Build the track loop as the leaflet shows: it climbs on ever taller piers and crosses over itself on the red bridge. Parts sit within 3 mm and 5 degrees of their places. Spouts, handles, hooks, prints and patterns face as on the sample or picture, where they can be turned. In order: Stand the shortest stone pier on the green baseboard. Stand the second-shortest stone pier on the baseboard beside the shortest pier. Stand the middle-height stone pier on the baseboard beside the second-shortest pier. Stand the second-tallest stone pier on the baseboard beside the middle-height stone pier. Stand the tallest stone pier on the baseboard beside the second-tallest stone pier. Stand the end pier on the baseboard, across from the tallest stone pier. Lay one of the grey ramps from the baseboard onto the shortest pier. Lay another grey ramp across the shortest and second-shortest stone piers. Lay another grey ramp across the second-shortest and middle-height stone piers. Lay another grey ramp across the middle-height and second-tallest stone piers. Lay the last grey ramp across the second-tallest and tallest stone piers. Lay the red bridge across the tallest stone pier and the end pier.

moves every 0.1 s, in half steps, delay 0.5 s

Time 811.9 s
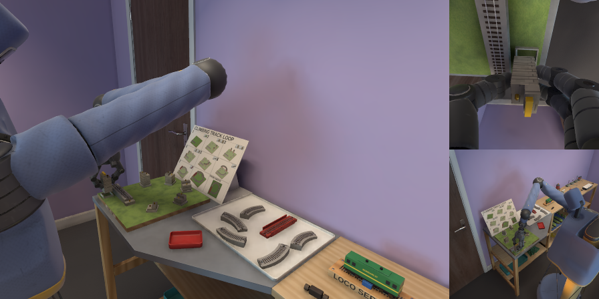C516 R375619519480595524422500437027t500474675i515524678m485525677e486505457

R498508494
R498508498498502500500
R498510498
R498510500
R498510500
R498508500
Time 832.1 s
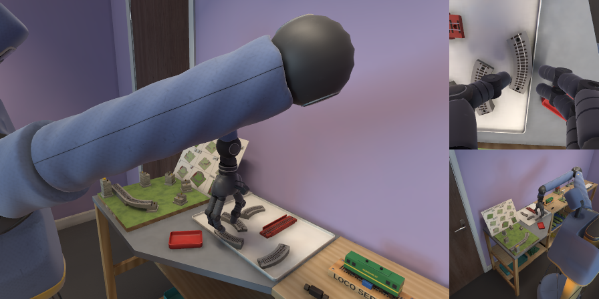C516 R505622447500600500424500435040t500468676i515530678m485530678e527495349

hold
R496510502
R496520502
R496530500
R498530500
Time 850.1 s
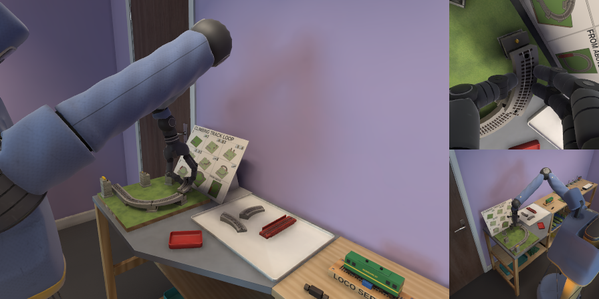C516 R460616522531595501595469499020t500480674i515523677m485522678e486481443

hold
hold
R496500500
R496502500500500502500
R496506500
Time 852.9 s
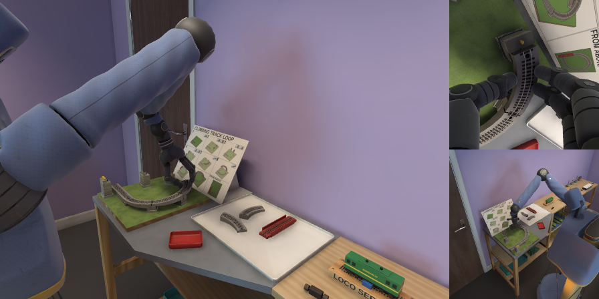C516 R459619522539592499592461500023t500478675i515524677m485523679e477480450

R572478461534512508500
R570486463535514510500
R568492463533516513500e590526370
R570494463531516515500e584534366
R576494460527518517500e582544362
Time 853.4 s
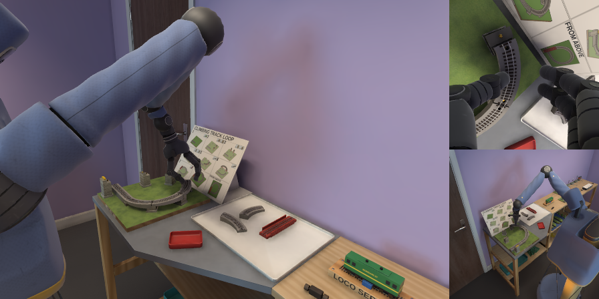C516 R464612520537593505593463494043t500467676i515532677m485533678e485475438

R582498458519520521500e574552364
R586502458509524524500e557550385
R586506460499526526500e542544412
R579508466489524525500
R573510469481522521500
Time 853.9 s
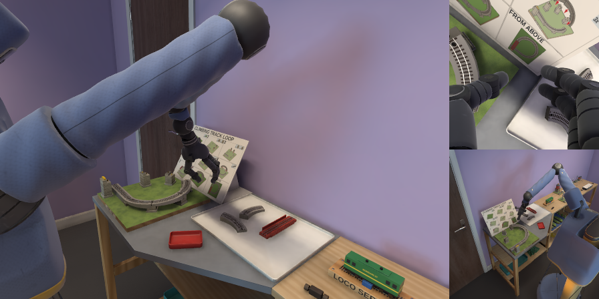C516 R485608510529591530593479471046t500465676i515534678m485534678e509478404

R569514471477520519500
R567520471475520517500
R565528471475520515500
R557536475477518513500e500520544
R541540482480514511500
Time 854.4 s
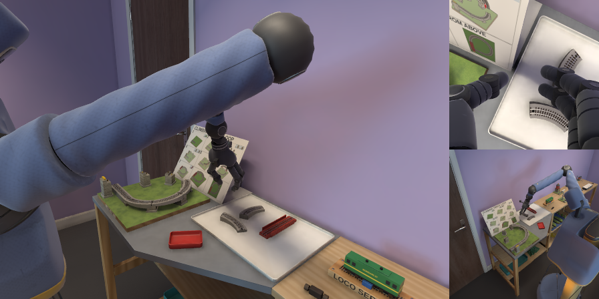C516 R508610500516594530587501451046t500465676i515534678m485534678e523489379

R525542487484512507500
R512534493
R502524498
R498510500500500500500
hold
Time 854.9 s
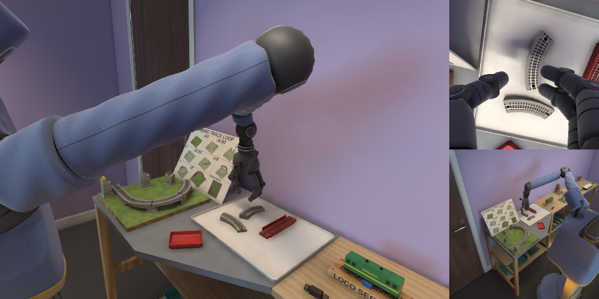C516 R524616492505599509578502437046t500465676i515534678m485534678e524494383

hold
hold
R494508500500500498500
R492518500
R492528500
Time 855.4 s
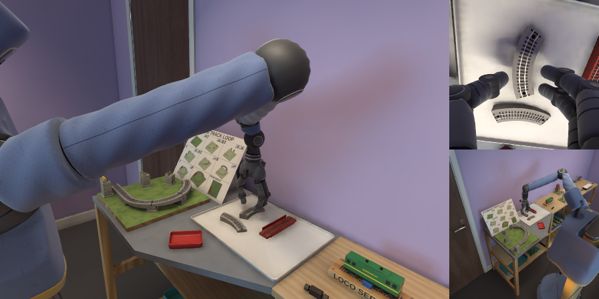C516 R529625490500600500573500432046t500465676i515534678m485534678e525498389

R494528500500498500500
R496522500
R498512500
R498504500
hold
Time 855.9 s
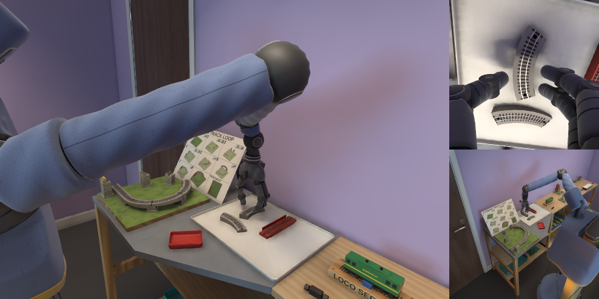C516 R529627490501600500573500432046t500465676i515534678m485534678e525499389

hold
R496496498t500504500i500495500m500496500
Rt500505500i500494500m500495500
Rt500505500i500494500
Rt500505500i500494500m500495500
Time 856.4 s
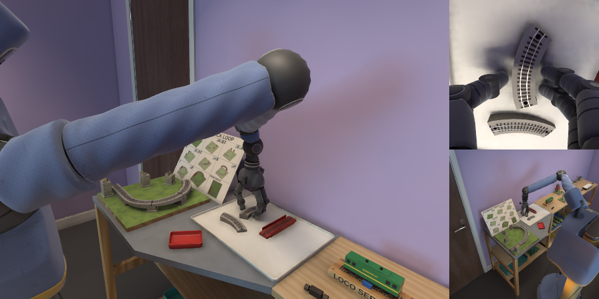C516 R529633490500600500574500432046t500465676i515534678m485534678e526502390

Rt500505500i500494500m500495500
R496496500t500499500i500499499m500495500
R496488500t500505498i500495498m500497499
R496474500500502498500t500512496i500491497m500493498
R488456497504506498500t500518494i500488496m500490496
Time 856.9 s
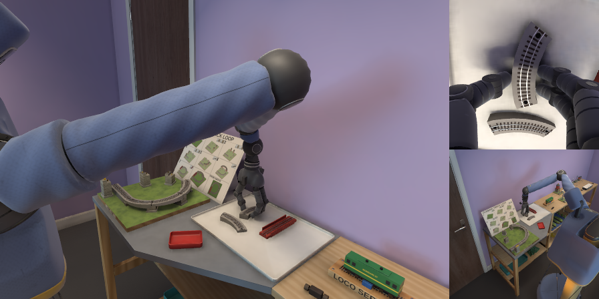C516 R529633490500600500574500432036t500470676i515528678m485529678e526502390

R474440493508512496500t500516495e496472466
R456430496514520493500i500487496m500489496
R442426505518524491500m500489497
R435432513522526491500
R433442521524528493500
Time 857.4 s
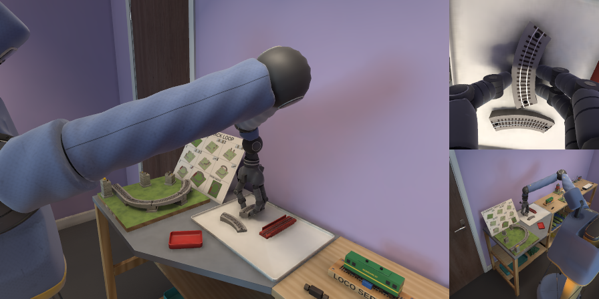C516 R528629490501600500573499431032t500472676i515526678m485527678e526501389

R433454525524528495500
R433462529524528495500e498490490
R431468531524528497500e494490504
R430470535524528499500
R428474539522530501500
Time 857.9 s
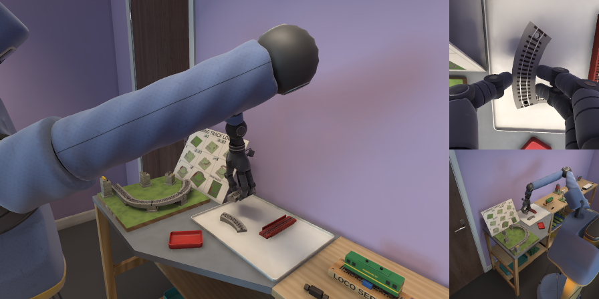C516 R516612491509598515558507419032t500472676i515526678m485527678e525493378

R430478541520530503500
R426482545516532507500e487492555
R424484550512532509500e481488565
R424486554509532514500e475490575
R428488553503532516500
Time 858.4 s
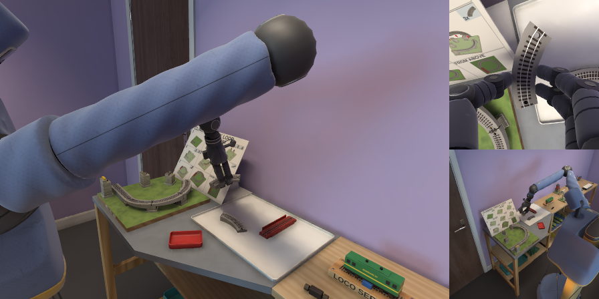C516 R498603499518593532536524410032t500472676i515526678m485527678e523490378

R430490553499532518500
R432496553495530518500
R434498555489530519500e464502588
R436500555487528519500e460504588
R439502557485528519500
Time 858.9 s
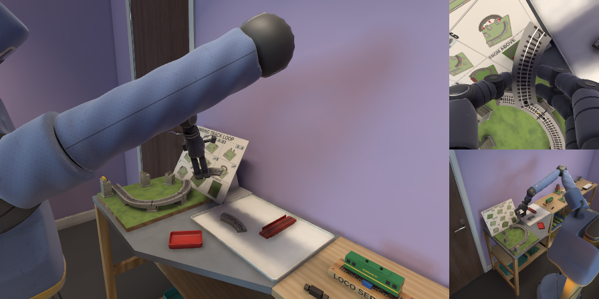C516 R479599512521591537506537407032t500472676i515526678m485527678e518486394

R443508557483528519500
R443512561481528517500
R445518565481526515500e440512595
R451528566483524513500e430502591
R463534564486522511500e440518583
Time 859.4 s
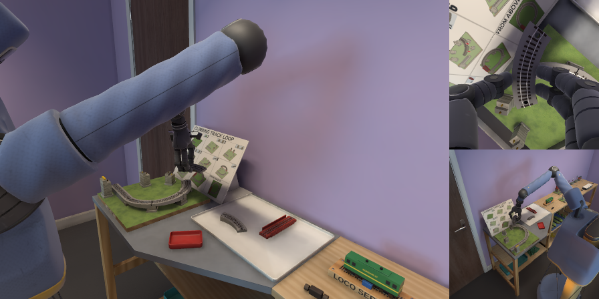C516 R462599526514596524475527407032t500472676i515526678m485527678e508485417

R480540553488520509500
R498540538492516504500
R505530522498508502500
R502520508
hold
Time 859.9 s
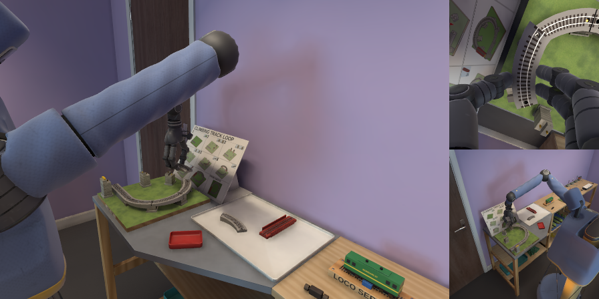C516 R449605542504600505450506414032t500472676i515526678m485527678e493489441

R496502498500500500500
hold
hold
hold
hold
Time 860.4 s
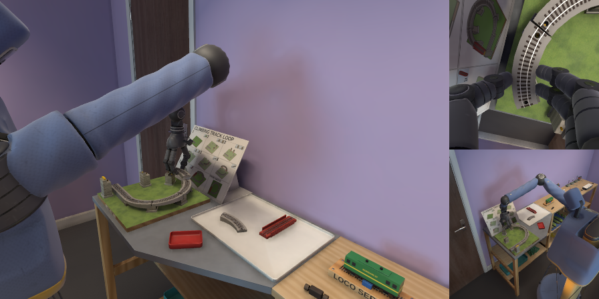C516 R448613549500600500442500419032t500472676i515526678m485527678e487496452

R498498498500502500500
R498504498502504500500
R498508498
R498510498
R498508500
R498508500
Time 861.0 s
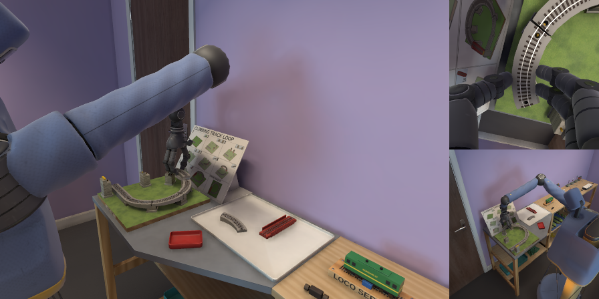C516 R448614549500600500442500419032t500472676i515526678m485527678e487497452

R496508500
R498508500
R498504500
R498500500
hold
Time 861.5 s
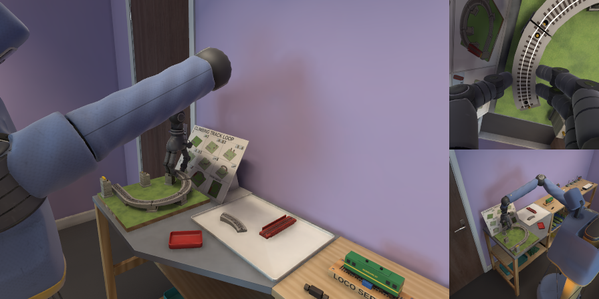C516 R448616548500600501441500420032t500472676i515526678m485527678e488498451

hold
R498500500t500508498i500494499m500494499
R498502500t500499500i500499500m500499500
Rt500498500i500501500m500501500
Rt500497500i500503500m500503500
Rt500497500i500504500m500504500
Rt500496500i500506500m500505500
hold
Rt500498500
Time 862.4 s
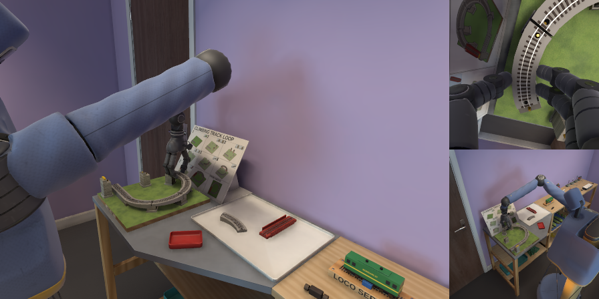C516 R448618548500600501441500420034t500471676i515527678m485528678e489500452

hold
Rt500499500
hold
hold
R498492500
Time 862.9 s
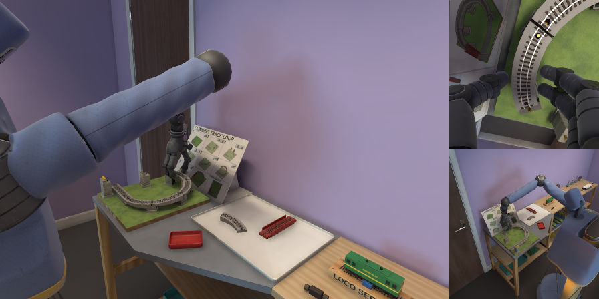C516 R448618548500600501441500420045t500466676i515533678m485533678e489500452

R496482500
R500466494502502498500
R507452486506502498500
R522444467512502493500
R539448444518502491500e546458420
R553456427521504487500
R560466419525504485500
R560476417527504485500
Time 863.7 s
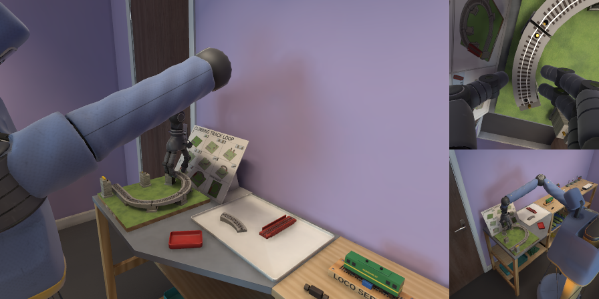C516 R448615548500600501440501420046t500465676i515534678m485534678e489498451

R560484417527504487500
R560490417526504489500e559500381
R562494417520504489500e551504386
R562498417512504493500e547512390
R562502419504504500500e543520392
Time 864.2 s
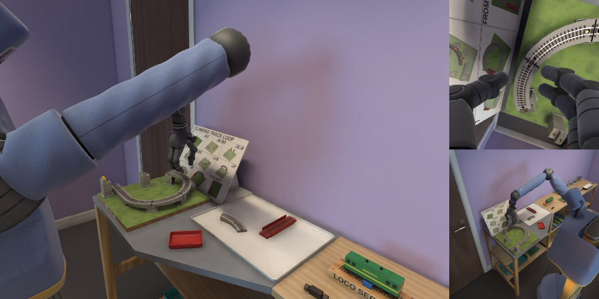C516 R460603534510598518439520423046t500465676i515534678m485534678e502488428

R566504421496506504500e535520400
R566508421488506509500e528520411
R564512423480504511500e523518425
R563518425475504513500e517518443
R561526427471506515500e514520461
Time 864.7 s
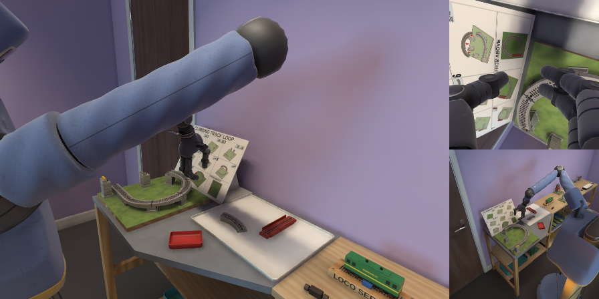C516 R476601515520591537440541432046t500465676i515534678m485534678e517487398

R561534427469506517500e513522473
R557544435473504515500e511524487
R546552448476504511500
R532554462480502509500
R519552477486502507500
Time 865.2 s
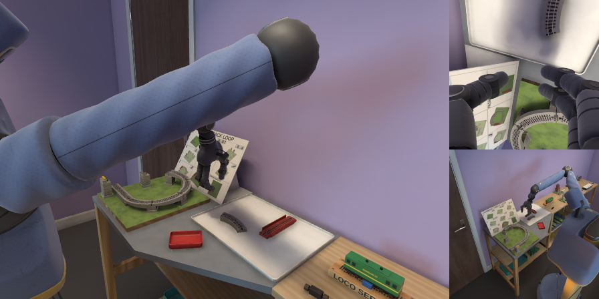C516 R496605492514596526434529431046t500465676i515534678m485534678e525492375

R507542488492502502500
R500528496
R498514500
hold
R496500500498500500500
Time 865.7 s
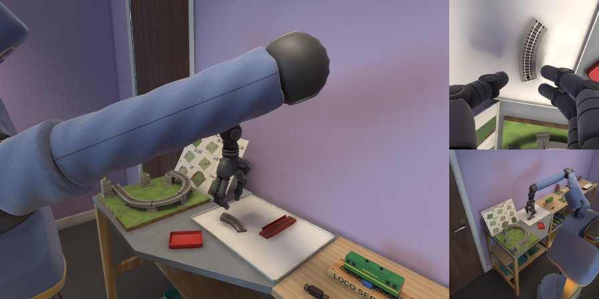C516 R509616476503600505429506430046t500465676i515534678m485534678e528498372

hold
R496498500500500500500
hold
R498498500
R498508500
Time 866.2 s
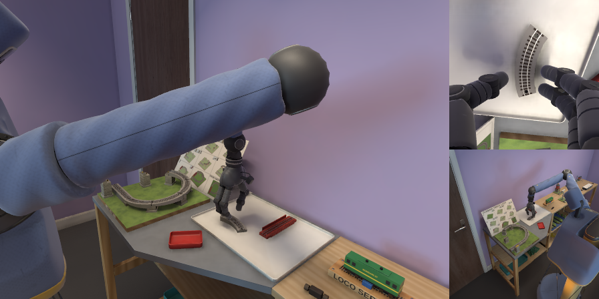C516 R511624474500600500429501430046t500465676i515534678m485534678e529502374

R498520498
R498530498
R498532498e506518504
R498524500
R496512500
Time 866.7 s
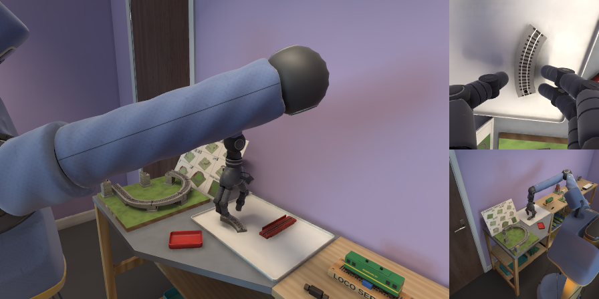C516 R511625474500600500429500430046t500465676i515534678m485534678e529502374

hold
hold
hold
R496498502t500504500i500495500m500495500
hold
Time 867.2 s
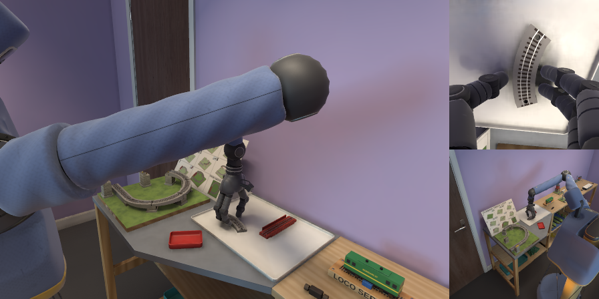C516 R511632474500600500428500430046t500465676i515534678m485534678e530505376

Rt500504500i500495500m500495500
Rt500504500i500495500m500495500
Rt500504500i500495500m500495500
R498496500t500499500i500495500m500495500
R498486500t500503499i500498499m500498499
R496474500502498500500t500510497i500494498m500495498
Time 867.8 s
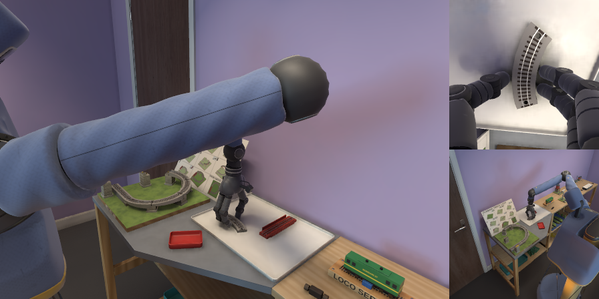C516 R511633474500600500429500430040t500468676i515530678m485530678e530506376

R492452504504494500500t500517495i500491497m500491497
R486436509506490498500i500489497m500490497
R473420521512486493500t500515495i500488496m500488496e487460481
R458418534516484491500e483456487
R442424547519480487500
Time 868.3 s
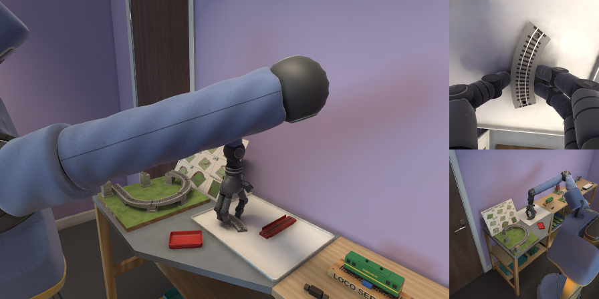C516 R511633474500600500429500430035t500469677i515526679m485526678e530506376

R430434553521478487500m500488497
R425446560523476485500
R423454564523474483500e485476529
R419464566519474483500e482474545
R417468568517472483500e481478555
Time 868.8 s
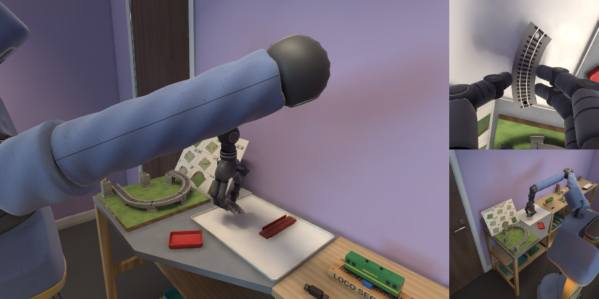C516 R506616478504600509436509424032t500472676i515526678m485526678e527497372

R415476568513472483500e477480567
R417478570509472484500e471478575
R415482572503472486500e464478588
R417486570496472490500e458480592
R415490572490472492500e453482598
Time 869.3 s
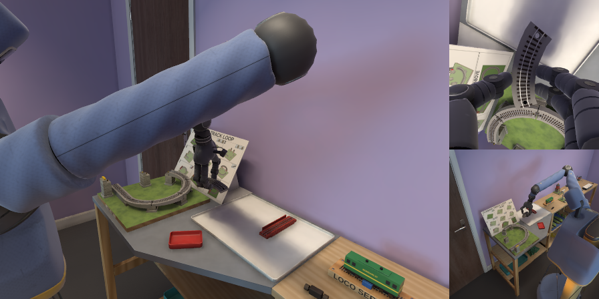C516 R487602494513595529457532416032t500472676i515526678m485526678e522488379

R415492574486472495500e447486603
R417496574480474497500e443492605
R417498574476474501500e435496607
R417502574476474503500e433504605
R417506574474474505500e429510605
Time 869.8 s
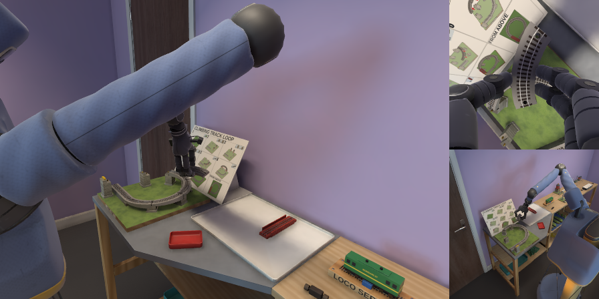C516 R465597512517591538484540410032t500472676i515526678m485526678e512481401

R419514574474476507500e425518608
R421518572476478507500
R427524565480480507500
R435532557484482507500
R450538542490486504500
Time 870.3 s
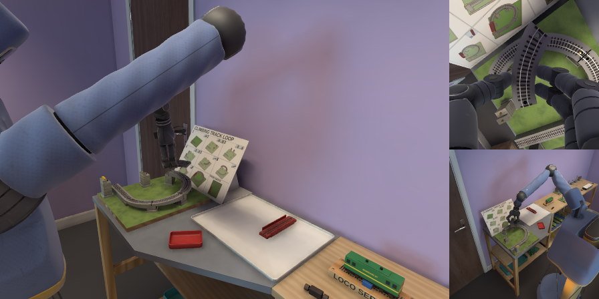C516 R443597532511597523508523403031t500472676i515526678m485526678e494477430

R467540528494490502500
R485532513
R494524502500498502500
hold
hold
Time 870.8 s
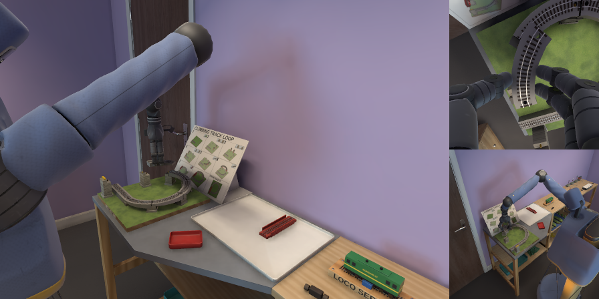C516 R425602547503600505525504403031t500472676i515526678m485526678e473483455

hold
R498498500
hold
hold
hold
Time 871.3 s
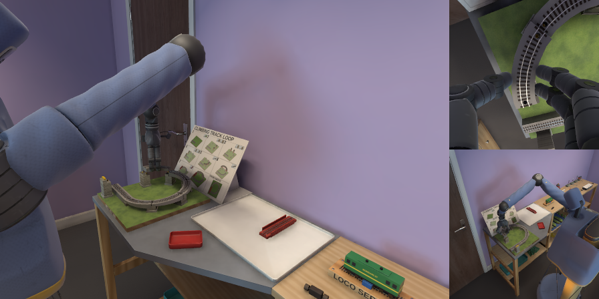C516 R419611553500600500532500405031t500472676i515526678m485526678e469489462

R500500498
hold
R498498498
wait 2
R498500500498500498500
R496502498
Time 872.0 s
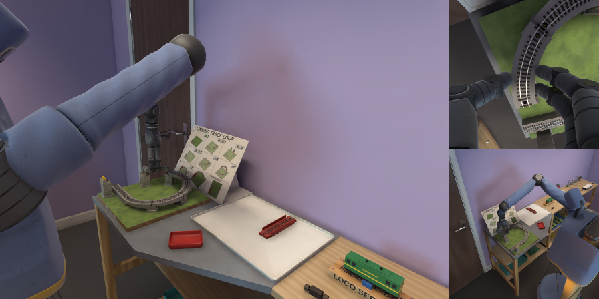C516 R419611553500600501531500405031t500472676i515526678m485526678e470489462

R496504498498498498500
R498506498
R498506498
R496508498
R496508498
R498508498
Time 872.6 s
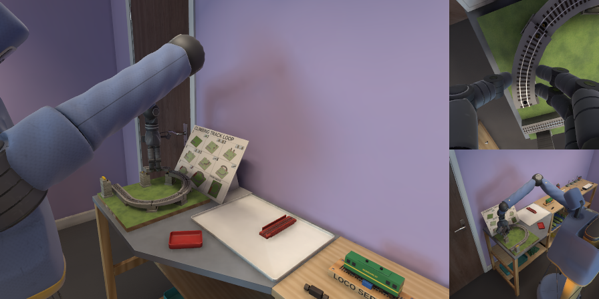C516 R419612552501600499532499405031t500472676i515526678m485526678e469489462

R498506498
hold
R498498500
hold
hold
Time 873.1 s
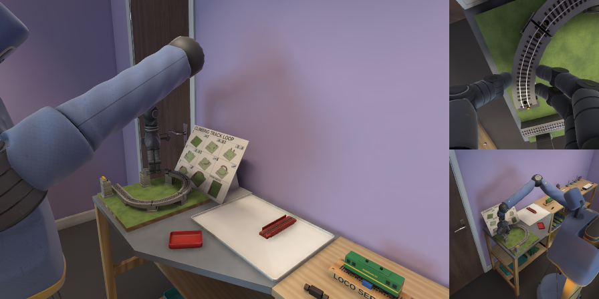C516 R419614552501600499532499405031t500472676i515526678m485526678e468490463

Rt500508498i500494498m500494498
R498500498t500499500i500499500m500499500
Rt500498500i500501500m500501500
Rt500498500i500503500m500503500
Rt500497500i500504500m500504500
Rt500492500i500509500m500509500
Rt500494500
Rt500496500
hold
Ri500501500
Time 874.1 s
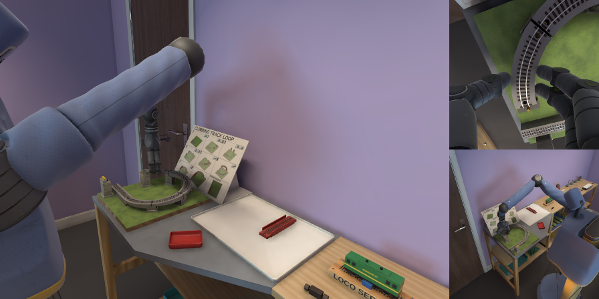C516 R419615552501600499532499405036t500469676i515527678m485528678e468491464

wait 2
R500490500
R500478500
R504462496500500498500
R513446487504498498500e503462474
R533436474508498496500
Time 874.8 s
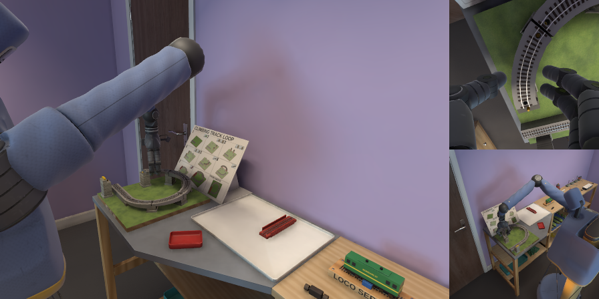C516 R419615552501600499532499405052t500462676i515536678m485537678e468491464

R556436457510496494500
R574444447512494493500
R583454440514494491500
R587464438516494491500
R587472436518494489500
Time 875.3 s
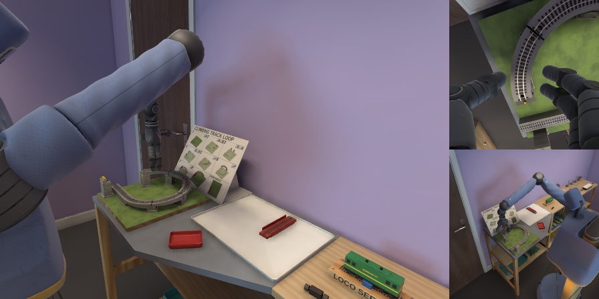C516 R421607551503600501533500406052t500462676i515536678m485537678e468486461

R587478438518494489500e559476401
R587482438515492487500
R587484436515492487500
R589488436515492487500
R591490436514492489500e555502395
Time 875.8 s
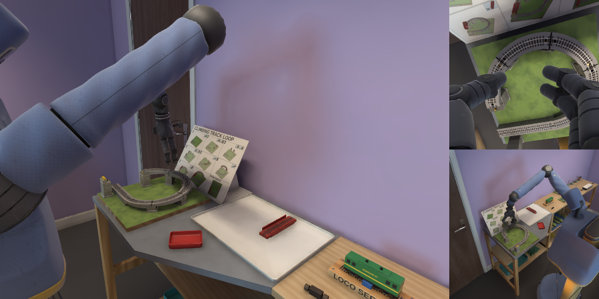C516 R440595539509599513537509408052t500462676i515536678m485537678e484474439

R589494438510494490500e547506400
R589494438508494490500e545512400
R589498438506492490500e545520400
R589500438504492492500e541520402
R589504438500494494500e536524408
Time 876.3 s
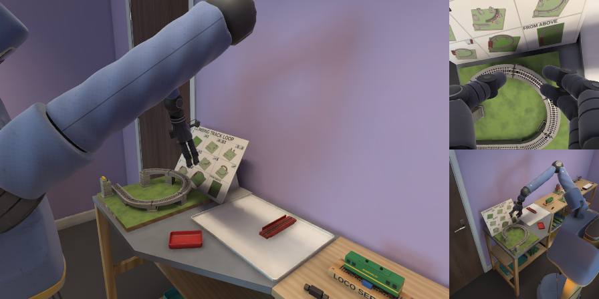C516 R467591521518594530546519413052t500462676i515536678m485537678e500470411

R589504440496494496500e530526413
R587506440494494496500e526526421
R589510440490494496500e523524429
R589512442488494499500e519524437
R589516442486494501500e515524443
